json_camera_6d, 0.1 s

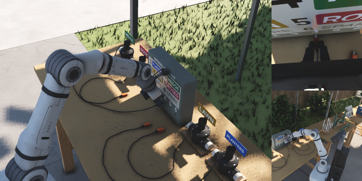R 101 54 1529, 36 59 72, 46 56 -69, 13. Camera 1905, 0 -78 -63
{"arm": {"position": [0.101, 0.054, 1.529], "rotation": [0.809, -0.584, 0.070, 0.461, 0.557, -0.691], "gripper": 0.013}}

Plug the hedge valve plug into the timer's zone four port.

{"arm": {"position": [0.106, 0.052, 1.531], "rotation": [0.809, -0.583, 0.070, 0.461, 0.557, -0.691], "gripper": 0.000}}
